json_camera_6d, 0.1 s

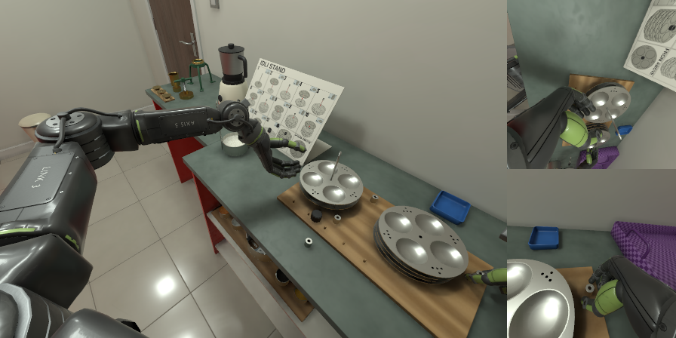R 526 247 489, -6 39 92, 99 -12 12, 17, tips 15 25 124, 15 69 125, 6 44 75, -10 40 66, -21 39 59. L 125 -34 589, 99 12 12, 17 -72 -68, 36, tips 14 -22 124, 21 -72 125, 4 -72 125, -12 -72 122, -28 -74 110. Base. Camera 544, 0 -73 -68
{"right": {"position": [0.526, 0.247, 0.489], "rotation": [-0.159, -0.913, 0.376, 0.985, -0.122, 0.119], "gripper": 0.017, "thumb": [0.015, 0.025, 0.124], "index": [0.015, 0.069, 0.125], "middle": [0.006, 0.044, 0.075], "ring": [-0.010, 0.040, 0.066], "little": [-0.021, 0.039, 0.059]}, "left": {"position": [0.125, -0.034, 0.589], "rotation": [-0.002, -0.686, 0.727, 0.172, -0.717, -0.676], "gripper": 0.036, "thumb": [0.014, -0.022, 0.124], "index": [0.021, -0.072, 0.125], "middle": [0.004, -0.072, 0.125], "ring": [-0.012, -0.072, 0.122], "little": [-0.028, -0.074, 0.110]}, "base": [0.000, 0.000, 0.000]}

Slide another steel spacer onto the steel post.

{"right": {"position": [0.527, 0.247, 0.489], "rotation": [-0.158, -0.913, 0.377, 0.985, -0.122, 0.119], "gripper": 0.012, "thumb": [0.015, 0.030, 0.124], "index": [0.015, 0.064, 0.125], "middle": [0.006, 0.044, 0.075], "ring": [-0.010, 0.041, 0.067], "little": [-0.021, 0.039, 0.059]}, "left": {"position": [0.125, -0.034, 0.589], "rotation": [-0.002, -0.686, 0.727, 0.172, -0.717, -0.676], "gripper": 0.036, "thumb": [0.015, -0.021, 0.124], "index": [0.021, -0.071, 0.125], "middle": [0.004, -0.072, 0.125], "ring": [-0.012, -0.072, 0.122], "little": [-0.028, -0.075, 0.110]}, "base": [0.000, 0.000, 0.000]}
